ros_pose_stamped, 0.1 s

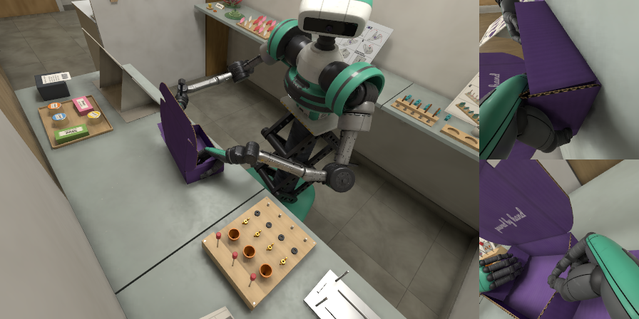R 568 -118 876, -20 94 -28, 98 19 -7, 0, tips 19 41 123, 17 53 124, 6 44 73, -10 41 65, -21 39 59. L 577 101 849, 79 8 -61, -11 99 0, 30, tips 14 -23 124, 21 -69 125, 4 -68 125, -12 -63 122, -27 -65 110. Base. Camera 780 671 1574, -37 -57 -73, -89 45 11
right_pose: {position: {x: 0.5682, y: -0.1181, z: 0.8758}, orientation: {x: -0.524, y: -0.606, z: -0.359, w: 0.479}}
right_gripper: {position: 0.0000}
right_thumb: {thumb_x: 0.0189, thumb_y: 0.0410, thumb_z: 0.1235}
right_index: {index_x: 0.0168, index_y: 0.0532, index_z: 0.1245}
right_middle: {middle_x: 0.0062, middle_y: 0.0437, middle_z: 0.0727}
right_ring: {ring_x: -0.0098, ring_y: 0.0406, ring_z: 0.0648}
right_little: {little_x: -0.0210, little_y: 0.0395, little_z: 0.0587}
left_pose: {position: {x: 0.5772, y: 0.1008, z: 0.8492}, orientation: {x: -0.049, y: 0.895, z: 0.022, w: 0.443}}
left_gripper: {position: 0.0302}
left_thumb: {thumb_x: 0.0139, thumb_y: -0.0232, thumb_z: 0.1244}
left_index: {index_x: 0.0209, index_y: -0.0689, index_z: 0.1251}
left_middle: {middle_x: 0.0044, middle_y: -0.0679, middle_z: 0.1249}
left_ring: {ring_x: -0.0124, ring_y: -0.0634, ring_z: 0.1218}
left_little: {little_x: -0.0274, little_y: -0.0649, little_z: 0.1095}
base: {forward: 0.0000, left: 0.0000, turn_left: 0.000}

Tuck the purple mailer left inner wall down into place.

right_pose: {position: {x: 0.5686, y: -0.1172, z: 0.8688}, orientation: {x: -0.524, y: -0.604, z: -0.357, w: 0.483}}
right_thumb: {thumb_x: 0.0154, thumb_y: 0.0377, thumb_z: 0.1239}
right_index: {index_x: 0.0161, index_y: 0.0562, index_z: 0.1252}
right_middle: {middle_x: 0.0060, middle_y: 0.0435, middle_z: 0.0725}
right_ring: {ring_x: -0.0098, ring_y: 0.0406, ring_z: 0.0645}
right_little: {little_x: -0.0207, little_y: 0.0395, little_z: 0.0588}
left_pose: {position: {x: 0.5795, y: 0.0976, z: 0.8385}, orientation: {x: -0.053, y: 0.891, z: 0.028, w: 0.451}}
left_gripper: {position: 0.0269}
left_thumb: {thumb_x: 0.0154, thumb_y: -0.0257, thumb_z: 0.1243}
left_index: {index_x: 0.0207, index_y: -0.0687, index_z: 0.1250}
left_middle: {middle_x: 0.0044, middle_y: -0.0678, middle_z: 0.1249}
left_ring: {ring_x: -0.0124, ring_y: -0.0633, ring_z: 0.1218}
left_little: {little_x: -0.0273, little_y: -0.0648, little_z: 0.1095}
base: {forward: 0.0001, left: -0.0002, turn_left: -0.001}
